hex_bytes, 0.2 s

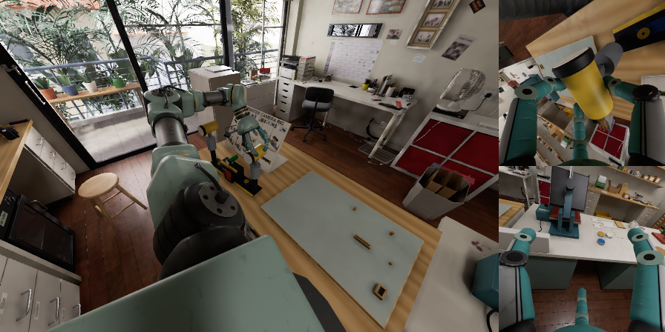R 446 391 -483, 83 29 47, 41 25 -88, 142, tips 0 -82 147, 71 41 147, -71 41 147. L 36 414 564, 40 82 -41, -62 57 53, 53, tips 0 42 146, 29 -16 145, -21 -18 145. Base. Head 66 41. Camera 671, 0 66 75, 100 0 0

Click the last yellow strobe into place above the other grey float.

7FE8087FB80080080000080080080080080080080080080080580F845800800800BAF800800800800800800800800800800800800800800
